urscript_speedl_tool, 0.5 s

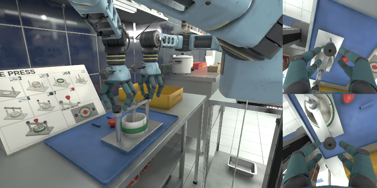R 36 162 624, 0 100 0, -54 0 84, 43, tips 19 -29 131, 19 30 131, -19 29 131, -19 -29 131. L -80 162 480, 0 100 0, -96 0 29, 43, tips 18 30 131, 19 -29 131, -19 -29 131, -19 29 131. Base. Camera 310, -1 25 97, 100 2 0

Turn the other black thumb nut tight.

speedl(in_tool([0.020, 0.033, -0.001, 0.01, 0.00, -2.23]), a=5) # right
rq_move(156) # right
set_thumb([0.000, 0.000, 0.000]) # right
set_index([0.000, 0.000, 0.000]) # right
set_middle([0.000, 0.000, 0.000]) # right
set_ring([0.000, 0.000, 0.000]) # right
speedl(in_tool([0.020, 0.033, 0.001, -0.01, 0.00, -2.21]), a=5) # left
rq_move(157) # left
set_thumb([0.000, 0.000, 0.000]) # left
set_index([0.000, 0.000, 0.000]) # left
set_middle([0.000, 0.000, 0.000]) # left
set_ring([0.000, 0.000, 0.000]) # left
set_base([0.000, 0.000, 0.000])
